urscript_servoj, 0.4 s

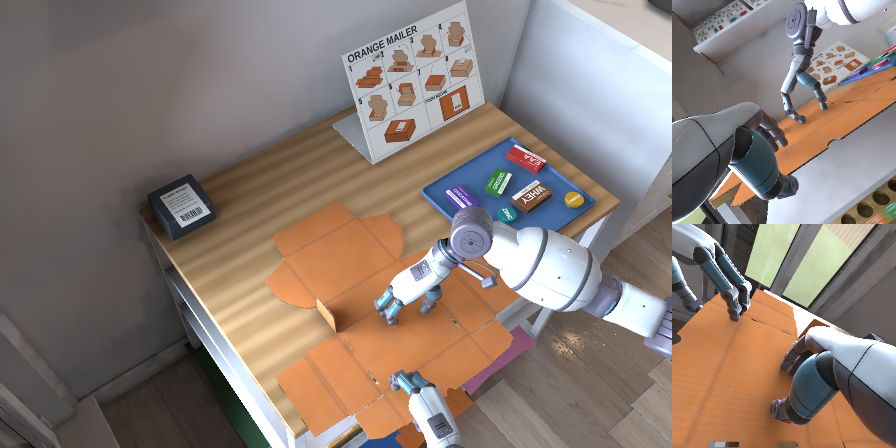R joints 49 23 -34 89 59 -75 -39, 701 -51 823, 0 0 -100, 33 94 0, 55, tips 21 20 153, 30 95 154, 6 95 154. L joints 19 39 -48 123 -39 -50 71, 549 75 812, 57 -9 -81, -80 14 -58, 56, tips 21 -20 153, 30 -96 155, 6 -96 154. Torso joints 518. Base. Camera 275 486 1996, 48 -37 -79, -60 -80 1
servoj([0.8589, 0.3998, -0.5933, 1.5617, 1.0289, -1.3089, -0.6819]) # right
rq_move(138) # right
set_thumb([0.021, 0.020, 0.153]) # right
set_index([0.030, 0.095, 0.154]) # right
set_middle([0.006, 0.095, 0.154]) # right
servoj([0.3282, 0.6789, -0.8456, 2.1419, -0.6786, -0.8742, 1.2352]) # left
rq_move(136) # left
set_thumb([0.021, -0.020, 0.153]) # left
set_index([0.030, -0.096, 0.155]) # left
set_middle([0.006, -0.096, 0.154]) # left
set_torso([0.518])
set_base([0.000, 0.000, 0.0000])

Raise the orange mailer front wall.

servoj([0.8584, 0.3959, -0.6041, 1.5438, 1.0137, -1.3041, -0.6869]) # right
rq_move(127) # right
set_thumb([0.021, 0.019, 0.153]) # right
set_index([0.029, 0.102, 0.156]) # right
servoj([0.4884, 0.6888, -0.8558, 2.1936, -0.3682, -1.0169, 1.0651]) # left
rq_move(157) # left
set_thumb([0.022, -0.021, 0.154]) # left
set_index([0.030, -0.095, 0.155]) # left
set_torso([0.517])
set_base([0.000, 0.000, 0.0001])
